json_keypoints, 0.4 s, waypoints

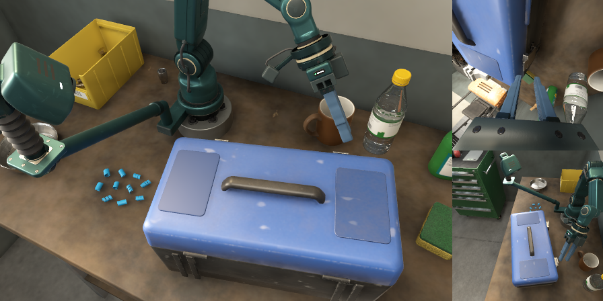R 356 -74 188, 55 -24 -80, -23 88 -42, 26. Camera 394 -548 687, -33 54 -77, 89 45 -8
{"arm": {"points": [290.2, -45.1, 283.5, 361.5, -94.0, 197.3, 351.0, -53.6, 177.9]}}

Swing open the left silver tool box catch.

{"arm": {"points": [293.3, -58.6, 264.1, 364.7, -107.5, 177.8, 354.1, -67.2, 158.4]}}
